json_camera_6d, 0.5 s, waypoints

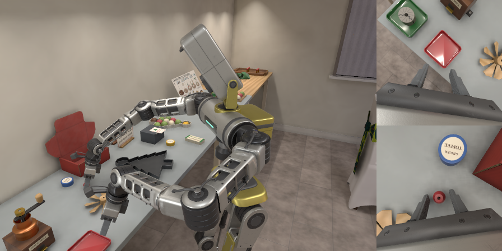R -492 283 1228, -32 89 31, -26 -40 88, 49. L -276 333 854, -37 85 37, -5 -41 91, 52. Base. Camera 774, -1 -91 -41
{"right": {"position": [-0.492, 0.283, 1.228], "rotation": [-0.909, -0.204, -0.362, -0.260, -0.399, 0.879], "gripper": 0.049}, "left": {"position": [-0.276, 0.333, 0.854], "rotation": [-0.928, -0.318, -0.194, -0.049, -0.411, 0.910], "gripper": 0.052}, "base": [0.000, 0.000, 0.000]}

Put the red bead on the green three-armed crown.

{"right": {"position": [-0.491, 0.284, 1.228], "rotation": [-0.909, -0.206, -0.363, -0.261, -0.399, 0.879], "gripper": 0.022}, "left": {"position": [-0.276, 0.333, 0.854], "rotation": [-0.928, -0.318, -0.194, -0.049, -0.412, 0.910], "gripper": 0.052}, "base": [0.000, 0.000, 0.000]}
